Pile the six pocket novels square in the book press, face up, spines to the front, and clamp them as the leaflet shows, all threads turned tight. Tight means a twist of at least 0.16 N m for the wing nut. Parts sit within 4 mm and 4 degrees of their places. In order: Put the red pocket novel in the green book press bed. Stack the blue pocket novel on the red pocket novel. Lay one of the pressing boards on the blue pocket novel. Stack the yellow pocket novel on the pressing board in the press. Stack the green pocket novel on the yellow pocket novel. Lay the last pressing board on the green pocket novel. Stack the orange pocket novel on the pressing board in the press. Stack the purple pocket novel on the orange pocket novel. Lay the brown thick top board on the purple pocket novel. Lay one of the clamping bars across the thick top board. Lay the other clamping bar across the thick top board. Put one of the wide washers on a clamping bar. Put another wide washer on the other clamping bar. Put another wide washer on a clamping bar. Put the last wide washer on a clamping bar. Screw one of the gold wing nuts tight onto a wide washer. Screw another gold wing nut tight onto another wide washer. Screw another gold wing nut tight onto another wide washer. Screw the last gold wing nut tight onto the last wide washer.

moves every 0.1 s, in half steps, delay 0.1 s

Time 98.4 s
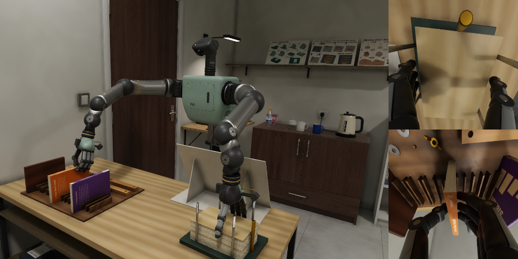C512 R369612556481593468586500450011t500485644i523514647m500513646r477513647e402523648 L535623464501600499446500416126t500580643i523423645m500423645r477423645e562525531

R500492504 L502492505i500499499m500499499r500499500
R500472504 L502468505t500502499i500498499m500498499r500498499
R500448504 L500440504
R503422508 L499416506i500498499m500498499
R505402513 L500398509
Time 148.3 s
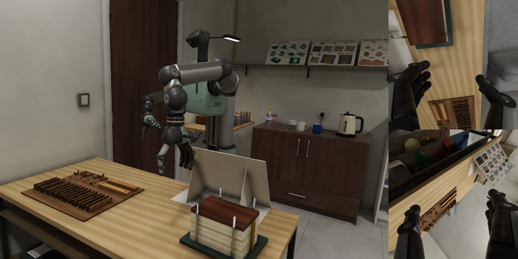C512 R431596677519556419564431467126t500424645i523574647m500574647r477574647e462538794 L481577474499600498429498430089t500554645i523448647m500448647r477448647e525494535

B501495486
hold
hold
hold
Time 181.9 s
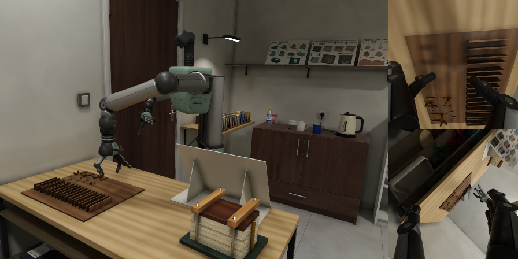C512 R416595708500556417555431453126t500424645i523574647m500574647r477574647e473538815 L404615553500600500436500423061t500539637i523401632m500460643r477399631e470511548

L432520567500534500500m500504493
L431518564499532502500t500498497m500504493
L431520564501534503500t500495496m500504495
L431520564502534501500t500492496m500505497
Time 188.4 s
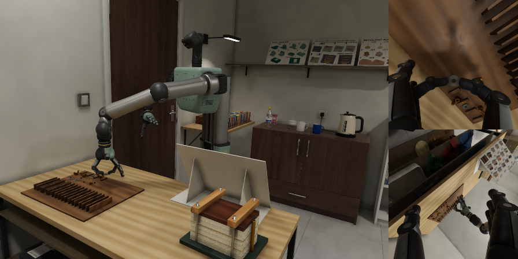C512 R425596700514556418562431463126t500424645i523574647m500574647r477574647e463538816 L393628578501600500407501464018t500519629i523422645m500484631r477420644e460524591

hold
hold
hold
hold
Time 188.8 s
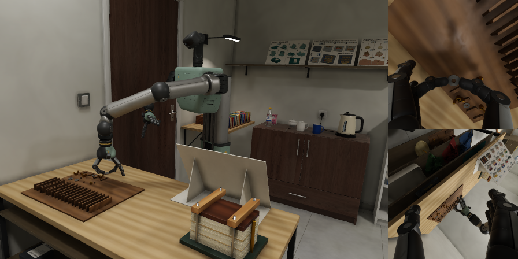C512 R426595701514556418562431463126t500424645i523574647m500574647r477574647e463538816 L394627578500600500407500464018t500519629i523422645m500484631r477421645e461523590

L508498497
L529490485500494500500
L552482472500488500500
L572478457500482500500
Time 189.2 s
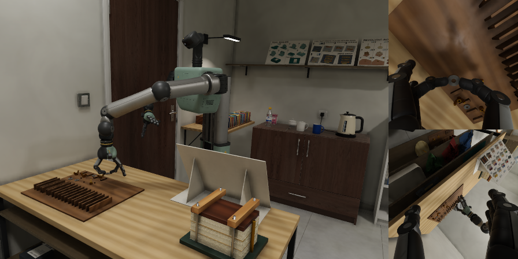C512 R426595701514556418562431463126t500424645i523574647m500574647r477574647e463538816 L397626576501600500408501461018t500519629i523422645m500484631r477421645e463522587

L587474449502480501500
L591472446502478501500
L590472448500478500500
L589474450500480500500
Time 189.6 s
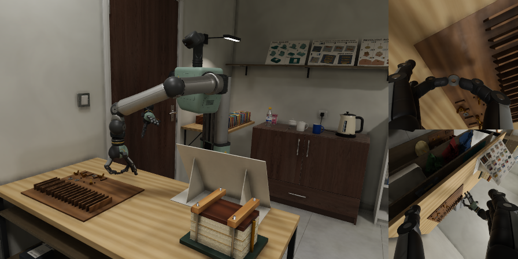C512 R426595701514556418562431463126t500424645i523574647m500574647r477574647e463538816 L415621565500600500415500447018t500519629i523422645m500484631r477421645e479516569

L590474448500480500500
L591474446500478500500
L588474447500478500500
L588474447500478500500e581478471
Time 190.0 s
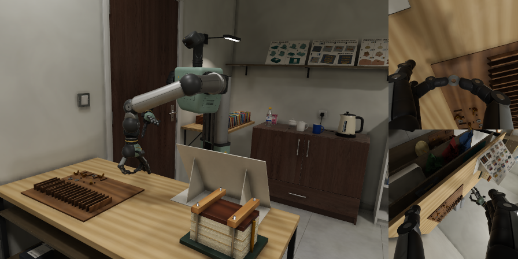C512 R426595701514556418562431463126t500424645i523574647m500574647r477574647e463538816 L433616553499600500425499434018t500519629i523422645m500484631r477421645e498512556

L590476448503478499500
L590476448503480499500
L590478448500478500500
L590478448500478500500
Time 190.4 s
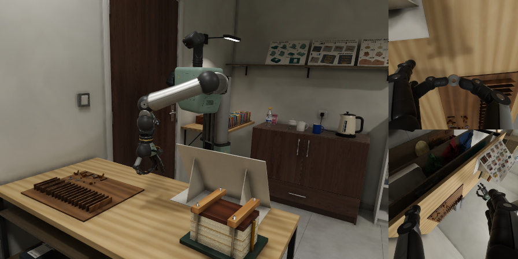C512 R426595701514556418562431463126t500424645i523574647m500574647r477574647e463538816 L452610541499600500436500423018t500519629i523422645m500484631r477421645e517508550

L590478448501478498500
L587478449501480498500
L587478449498478499500
L587478449498478499500
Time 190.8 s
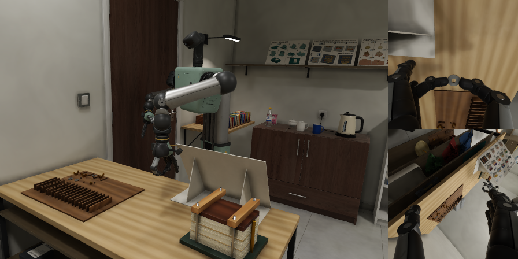C512 R426595701514556418562431463126t500424645i523574647m500574647r477574647e463538816 L472606529500600500450500414018t500519629i523422645m500484631r477421645e535508549

L590478448501480498500e561494507
L588480447501480498500
L589480450501478498500
L589480450498478499500
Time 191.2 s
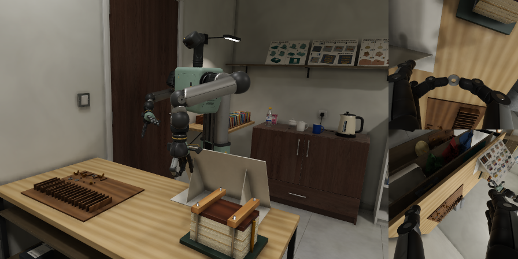C512 R426595701514556418562431463126t500424645i523574647m500574647r477574647e463538816 L491602517500600501464501407018t500519629i523422645m500484631r477421645e550507550

L590482448498478499500
L590482448499478497500
L587482449499478497500
L587482449499478497500
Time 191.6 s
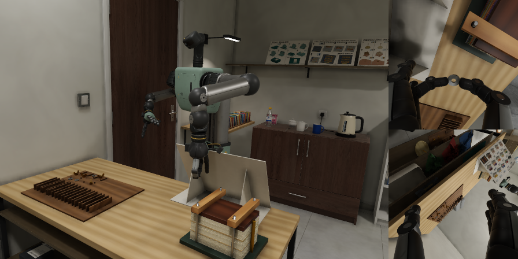C512 R426595701514556418562431463126t500424645i523574647m500574647r477574647e463538816 L510598505501600500481501402018t500519629i523422645m500484631r477421645e560509552

L584484452501480498500
L568496462501484498500
L546510474499488497500
L524510487
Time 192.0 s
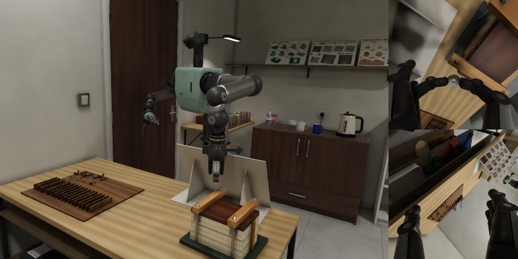C512 R426595701514556418562431463126t500424645i523574647m500574647r477574647e463538816 L526597495501600501494502400018t500519629i523422645m500484631r477421645e563510553

L505502498498498499500
hold
L501496503
L503498504
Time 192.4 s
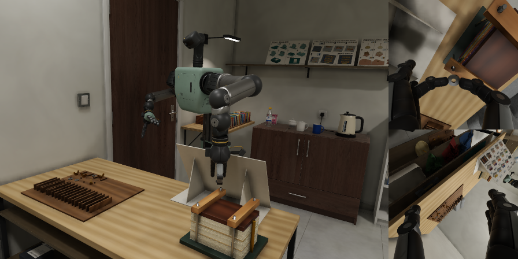C512 R426595701514556418562431463126t500424645i523574647m500574647r477574647e463538816 L527598494502600501496501400018t500519629i523422645m500484631r477421645e563510553

L509508504
L515520505
L515524505499500497500
L507520504
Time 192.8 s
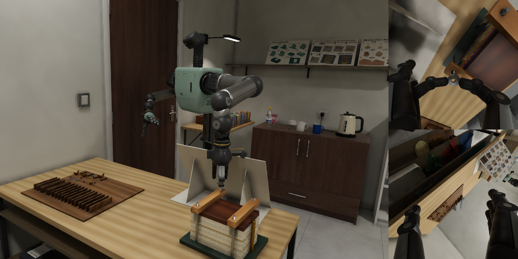C512 R426595701514556418562431463126t500424645i523574647m500574647r477574647e463538816 L530601494502600501496501400018t500519629i523422645m500484631r477421645e564511554

L501514503500500500500e496498498
L501510503e496494498
L499504502
hold
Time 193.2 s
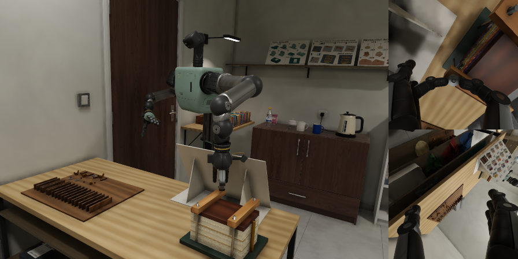C512 R426595700514556418562431463126t500424645i523574647m500574647r477574647e463538816 L530604494503600501496501400018t500519629i523422645m500484631r477421645e564511554

hold
hold
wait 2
L498496504
hold
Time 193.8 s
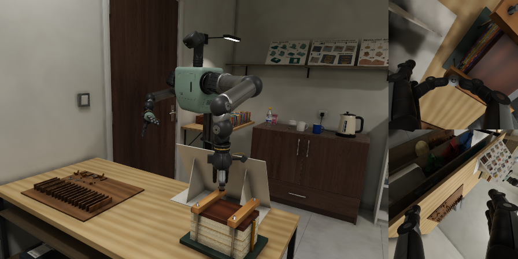C512 R426595701514556418562431463126t500424645i523574647m500574647r477574647e463538816 L530604494503600501496501400018t500519629i523422645m500484631r477421645e564511553

hold
L501502503
L501508503t500497499m500505498r500501500
L501506503t500499499m500502499
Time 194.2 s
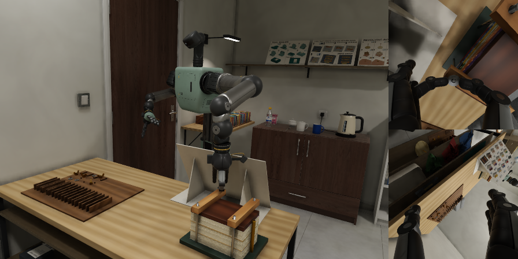C512 R426595701514556418562431463126t500424645i523574647m500574647r477574647e463538816 L530605494503600501496501400017t500519629i523422645m500484631r477421645e564511553

Lt500501500m500499500r500499500
Lr500499500
L503498504t500502500m500498500
Lt500503500i500492496m500496500r500493496
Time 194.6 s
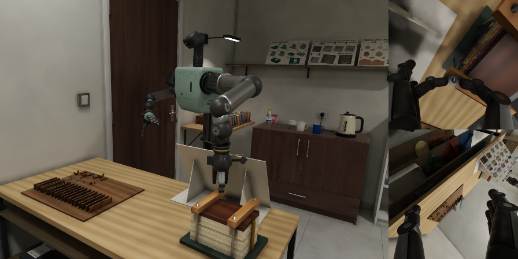C512 R426595701514556418562431463126t500424645i523574647m500574647r477574647e463538816 L530606494503600501496501400019t500520629i523422645m500483631r477420645e563511553

Lt500502500i500486492r500487492
Li500486492r500483489
L499492502i500487491r500487491
L499468502i500490493r500489492
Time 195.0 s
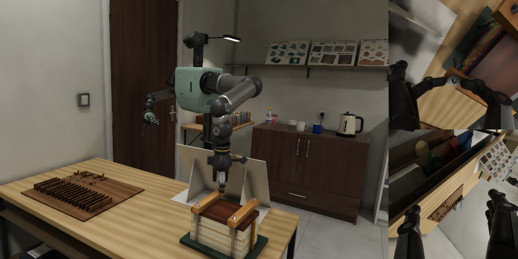C512 R426595701514556418562431463126t500424645i523574647m500574647r477574647e463538816 L530606495503600501496501400024t500522629i523409638m500480631r477408637e564511553

L501448503i500492494r500492494
L503460504
L501484503i500496497
L501496503500500500500i500497497r500499499
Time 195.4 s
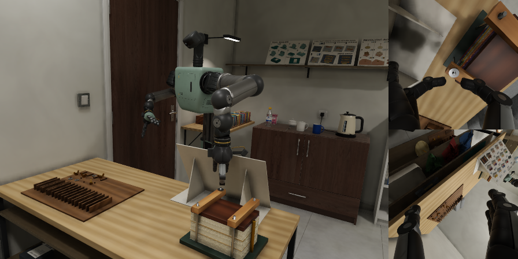C512 R426595701514556418562431463126t500424645i523574647m500574647r477574647e463538816 L530598495502600501496501400025t500522629i523401632m500480631r477398630e565510554

Li500497498
B500500499
L501498503 B503499491
B509498475
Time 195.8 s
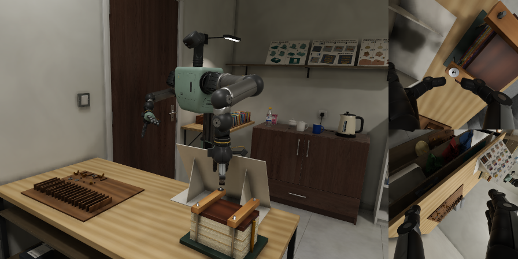C512 R426595701513556418562431463126t500424645i523574647m500574647r477574647e463538816 L529598494502600501496501400025t500522629i523397629m500480631r477399630e565510554

Lr500498498 B516496459
B521494446
B524493437
B525493434
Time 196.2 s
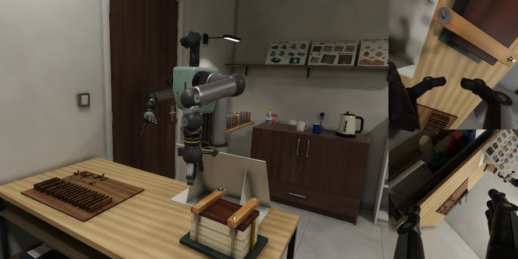C512 R421595710502556417557431455126t500424645i523574647m500574647r477574647e471538820 L495598492502600500482501402025t500522629i523397629m500480631r477399631e543510547

B524493437
B520494445
B515496458
B509498474
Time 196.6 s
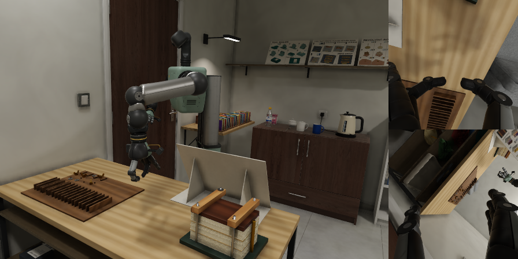C512 R415595724488556418547431446126t500424645i523574647m500574647r477574647e485538823 L449598496503600500465501406025t500522629i523397629m500480631r477399631e505510542

hold
hold
hold
hold
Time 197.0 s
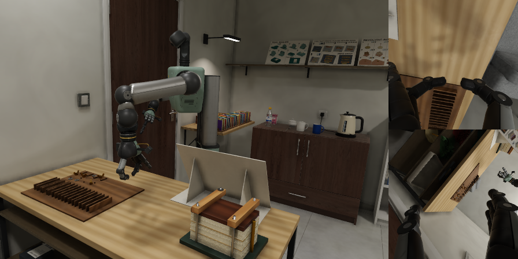C512 R416595727485556418546431444126t500424645i523574647m500574647r477574647e489538823 L443598498502600500462501407025t500522629i523397629m500480631r477399631e496510542

hold
hold
hold
hold
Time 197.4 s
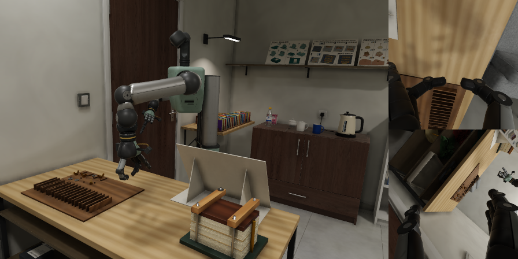C512 R415595727485556418546431444126t500424645i523574647m500574647r477574647e489538823 L442598498503600500462501407025t500522629i523397629m500480631r477399631e496510542

hold
hold
L481502522500512500500
L459508542500526500500
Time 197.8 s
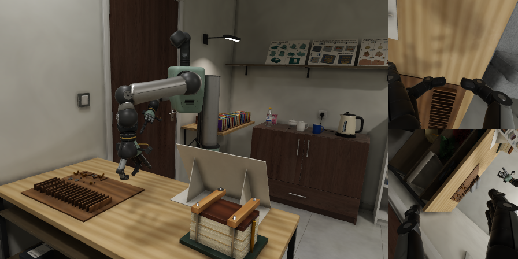C512 R415595727485556418546431444126t500424645i523574647m500574647r477574647e489538823 L442598498502600500461501408025t500522629i523397629m500480631r477399631e496510542

L440512560501538503500
L431512569501544503500
L429512572501546503500
L429514572501544503500
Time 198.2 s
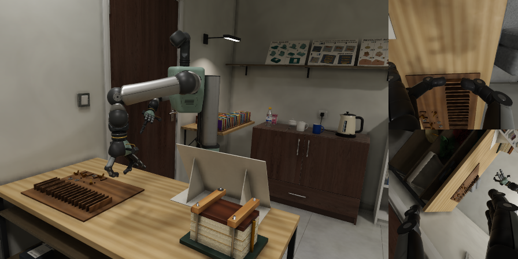C512 R415595727485556418546431444126t500424645i523574647m500574647r477574647e489538823 L429601511502600499436501423025t500522629i523397629m500480631r477399631e492510542

L428516574502544501500
L427518571502546501500e444490506
L427518571501546503500e437490511
L430518570501546503500
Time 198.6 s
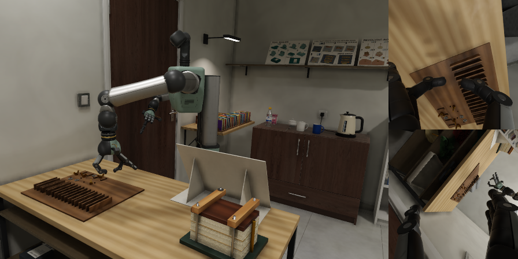C512 R415595727485556418546431444126t500424645i523574647m500574647r477574647e489538823 L413606527501600500414500449025t500522629i523397629m500480631r477399631e481508543

L430518570502546501500
L430520570500544500500
L427520571500544500500
L427520571502544501500
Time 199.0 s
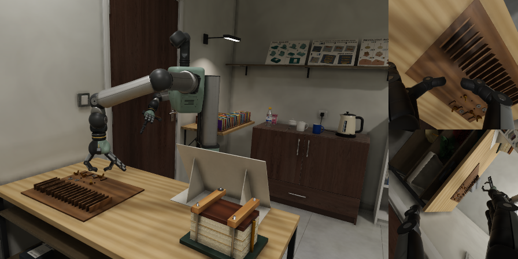C512 R415595727485556418546431444126t500424645i523574647m500574647r477574647e489538823 L397610543501600500402500481025t500522629i523397629m500480631r477399631e466508547

L428520570502544501500
L430522570499546502500
L430522570499546502500
L431524569500544500500
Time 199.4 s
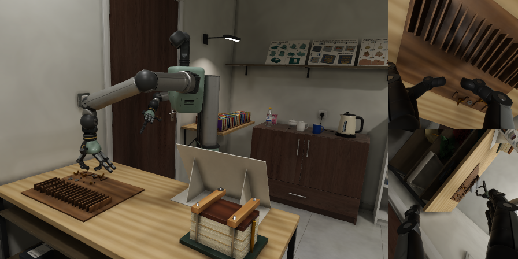C512 R415595727485556418546431444126t500424645i523574647m500574647r477574647e489538823 L381615558500600500401500515025t500522629i523397629m500480631r477399631e449510554

L429524568500544500500e420510563
L428524570502544501500e423512567
L428526570502544501500e426520575
L431528569499544502500
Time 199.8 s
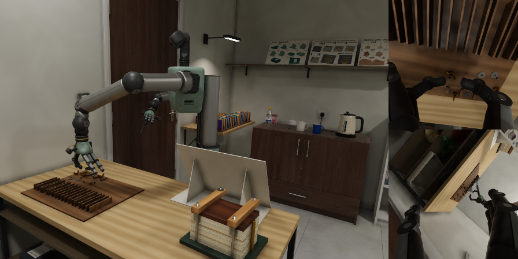C512 R415595727485556418546431444126t500424645i523574647m500574647r477574647e489538823 L366621574501600500412500547025t500522629i523397629m500480631r477399631e433512568

L429526568499544502500
L435530564500542500500e443546594
L456540545499530502500e461554575
L480548523499514502500e479550552
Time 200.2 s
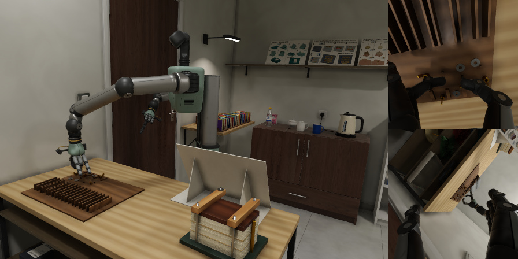C512 R415596727485556418546431444126t500424645i523574647m500574647r477574647e489538823 L351628588501600500431500572025t500522629i523397629m500480631r477399631e419519587

L496532505499504502500
hold
hold
L503498499
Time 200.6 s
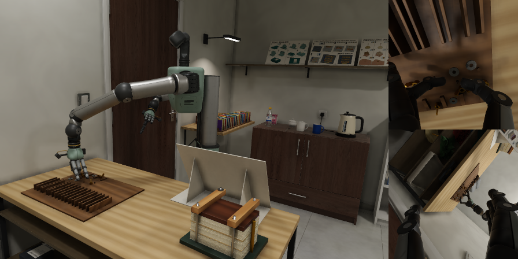C512 R415595727485556418546431444126t500424645i523574647m500574647r477574647e489538823 L350634590500600499434501575025t500522629i523397629m500480631r477399631e416526594

hold
L503502499
L502516501502500501500
L504530502e497538521
